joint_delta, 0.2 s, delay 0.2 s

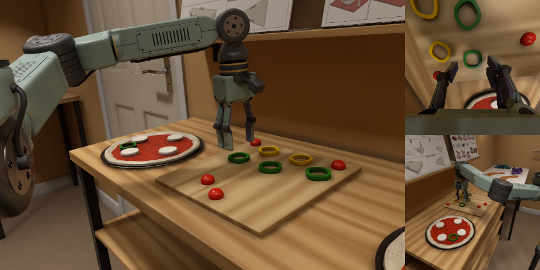R joints -79 103 84 96 76 94 60, 679 255 66, 0 0 -100, -98 -19 0, 61. Torso joints 618. Base. Camera 344 -388 300, 35 89 -29, 92 -38 -8

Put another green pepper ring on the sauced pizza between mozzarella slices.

R499482519511520481497500 B500500500
